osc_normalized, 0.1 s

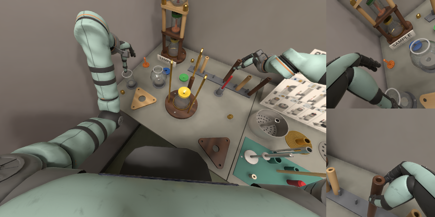R 579 -319 931, 27 50 -82, 88 -48 0, 7, tips 13 25 104, 13 52 105, 6 37 56. L 531 184 972, 0 0 -100, -99 17 0, 81, tips 13 10 103, 18 -89 104, 3 -90 105. Base. Head 4 55. Camera 141 3 1321, 43 4 -90, 7 -100 -1

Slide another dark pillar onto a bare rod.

[-0.037, 0.081, 0.095, 0.001, 0.000, 0.058, 1.00, 0.000, 0.000, 0.000, 0.000, 0.000, 0.000, 0.000, 0.000, 0.000, 0.000, 0.000, 0.000, 0.000, 0.000, 0.000, -1.00, 0.000, 0.000, 0.000, 0.000, 0.000, 0.000, 0.000, 0.000, 0.000, 0.000, 0.000, 0.000, 0.000, 0.000]
